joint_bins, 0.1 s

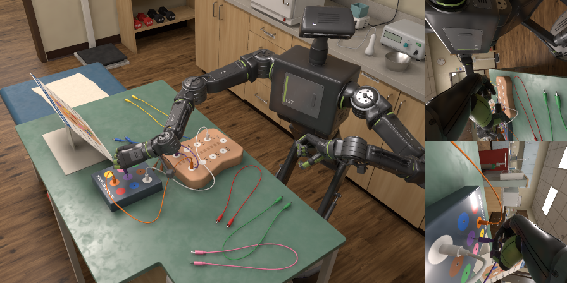R joints 83 24 -91 53 22 -80 35, 697 -368 998, -6 -77 -64, 97 -18 13, 0, tips 18 37 106, 20 48 108, 7 44 67, -10 41 60, -21 40 54. L joints 54 65 -38 120 129 -74 -109, 365 147 1088, 44 -59 -68, 80 60 -1, 12, tips 18 -28 106, 18 -66 107, 7 -44 74, -10 -41 66, -21 -39 60. Torso joints 431. Base. Camera 1345 589 1989, -60 -50 -62, -64 77 1

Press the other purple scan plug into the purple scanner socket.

127 128 128 128 128 128 128 1 128 128 128 128 128 128 128 128 128 128 128 128 128 128 128 128 128 128 128 128 128 128 32 128 128 128 128 128 128 128 128 128 128 128 128 128 128 128 128 128 128 128
